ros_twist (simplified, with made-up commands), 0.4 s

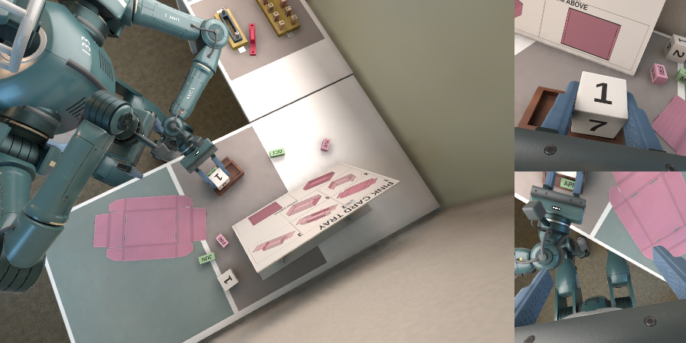R 333 -115 323, 0 0 -100, 0 -100 0, 110. L 471 -76 75, 82 -42 -39, -46 -89 -2, 45. Base. Camera 645 -261 1038, -7 25 -97, 95 32 1

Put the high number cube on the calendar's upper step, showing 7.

right_twist: {linear: {x: 0.000, y: 0.000, z: 0.000}, angular: {x: 0.00, y: 0.00, z: 0.00}}
right_gripper: {position: 0.110}
left_twist: {linear: {x: 0.003, y: -0.005, z: -0.022}, angular: {x: -0.01, y: 0.02, z: 0.00}}
left_gripper: {position: 0.039}
cmd_vel: {linear: {x: 0.000, y: 0.000}, angular: {z: 0.000}}
